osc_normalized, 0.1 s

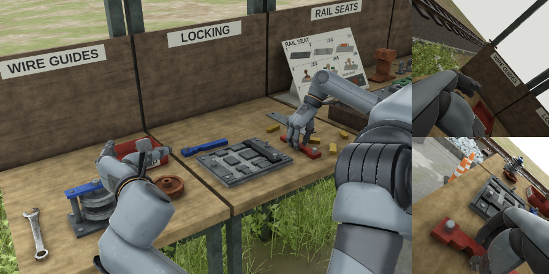R 527 -308 20, 0 0 -100, 23 97 -1, 18, tips 16 32 122, 25 66 124, 6 66 124, -13 40 63. L 457 385 308, 48 -87 -11, -87 -49 10, 96, tips 17 13 122, 29 -106 123, 6 -107 125, -18 -107 121. Base. Camera -129 744 663, 66 -61 -44, -70 -71 -6

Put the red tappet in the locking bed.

[0.000, 0.002, 0.015, 0.000, 0.000, 0.000, 0.94, 0.000, 0.000, 0.000, 0.000, 0.000, 0.000, 0.000, 0.000, 0.000, 0.000, 0.000, 0.000, 0.000, 0.000, 0.000, 0.000, 0.000, 0.000, -1.00, 0.000, 0.000, 0.000, 0.000, 0.000, 0.000, 0.000, 0.000, 0.000, 0.000, 0.000, 0.000, 0.000, 0.000, 0.000]
